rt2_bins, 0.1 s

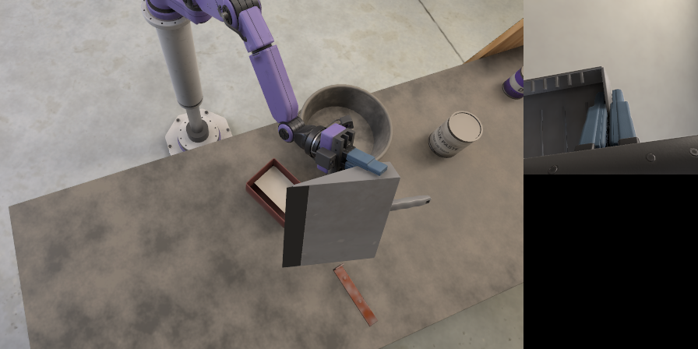R 768 236 1228, 81 42 40, -49 13 86, 7. Camera 899 -91 1848, -30 18 -94, 36 93 6

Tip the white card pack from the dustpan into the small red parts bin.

0 127 136 124 114 126 132 255
